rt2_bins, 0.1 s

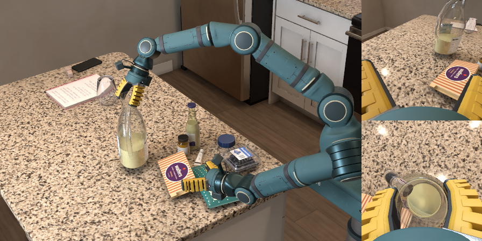R 566 -673 276, 57 6 -82, 10 -99 0, 54. L 566 -268 192, 34 -93 -14, -94 -33 -7, 87. Camera 1343 892 1241, -46 -72 -52, -83 56 -4

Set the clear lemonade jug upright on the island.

0 118 116 128 127 126 114 126 128 128 128 128 128 128 1
